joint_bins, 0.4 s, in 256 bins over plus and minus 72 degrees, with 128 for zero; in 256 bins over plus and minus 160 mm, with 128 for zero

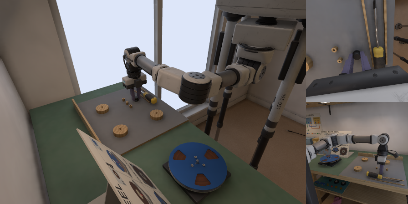R joints 9 95 87 100 84 92 -1, 501 -441 29, 0 0 -100, -95 32 1, 21. Torso joints 543. Camera 1074 124 520, -66 -52 -55, -61 79 -1

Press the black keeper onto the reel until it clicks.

128 129 126 128 126 129 128 1 128
